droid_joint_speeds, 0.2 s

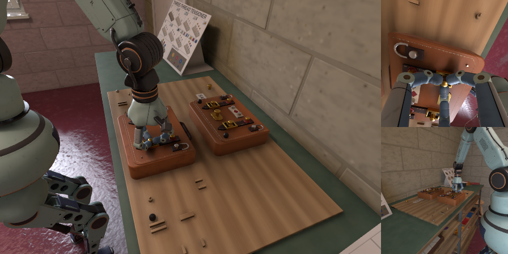R joints 55 25 113 11 38 152, 246 -369 77, 0 0 -100, -83 56 0, 8, tips 0 -12 131, 10 6 132, -11 6 132. Torso joints 279. Base. Camera 22 -775 503, 52 57 -63, 75 -66 3

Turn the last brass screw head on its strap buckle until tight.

[0.00, 0.00, 0.00, 0.01, 0.00, 1.03, 1.00, 0.000, 0.000, 0.000, 0.000, 0.000, 0.000, 0.000, 0.000, 0.000, 0.000, 0.000, 0.000, 0.00]
